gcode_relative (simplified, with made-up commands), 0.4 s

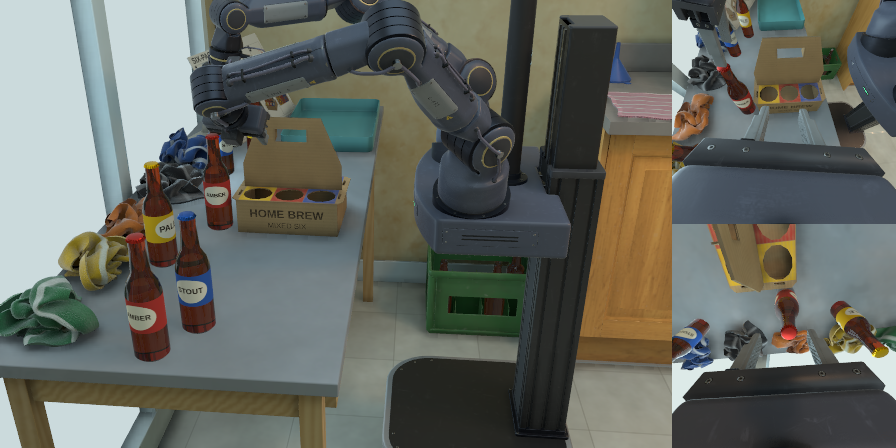R 614 51 265, 18 0 -98, 2 100 0, 65. L 502 223 278, -8 -79 -61, -99 14 -6, 42. Base. Camera 177 1523 719, 11 -90 -43, -99 -12 -1

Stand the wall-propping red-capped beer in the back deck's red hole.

T1 G91 G1 X15.8 Y4.7 Z-6.8 A-0.3 B-1.3 C0.0 S65.2
T2 G91 G1 X18.5 Y79.8 Z0.6 A16.0 B-2.9 C-4.0 S57.1
